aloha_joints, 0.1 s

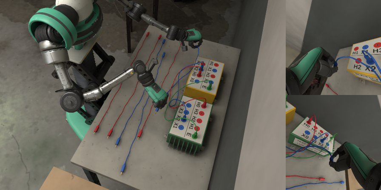R joints 33 35 -36 111 10 -93 48, 516 -214 191, 4 -16 -99, 97 -24 8, 1, tips 15 36 124, 16 59 125, 6 45 63, -10 42 56, -22 42 51. L joints 37 23 -37 93 -18 -93 63, 588 249 191, 20 32 -93, -74 -57 -35, 2, tips 15 -34 124, 16 -59 125, 7 -45 65, -10 -41 58, -22 -41 52. Torso joints 351. Base. Camera 667 -858 1209, -19 54 -82, 94 35 1
[0.644, 0.397, -0.653, 1.618, -0.319, -1.617, 1.100, 0.03, 0.015, -0.034, 0.124, 0.016, -0.059, 0.125, 0.007, -0.045, 0.065, -0.010, -0.041, 0.058, -0.022, -0.041, 0.052, 0.570, 0.617, -0.623, 1.945, 0.180, -1.624, 0.833, 0.01, 0.015, 0.036, 0.124, 0.016, 0.059, 0.125, 0.006, 0.045, 0.063, -0.010, 0.042, 0.056, -0.022, 0.042, 0.051, 0.351, 0.000, 0.000, 0.000]

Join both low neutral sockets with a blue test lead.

[0.688, 0.292, -0.637, 1.566, -0.369, -1.666, 1.213, 0.00, 0.016, -0.040, 0.123, 0.017, -0.054, 0.124, 0.007, -0.045, 0.065, -0.011, -0.042, 0.058, -0.021, -0.041, 0.052, 0.621, 0.562, -0.591, 1.886, 0.230, -1.577, 0.872, 0.00, 0.016, 0.051, 0.119, 0.018, 0.046, 0.121, 0.006, 0.045, 0.063, -0.011, 0.042, 0.056, -0.021, 0.041, 0.051, 0.351, 0.000, 0.000, 0.000]
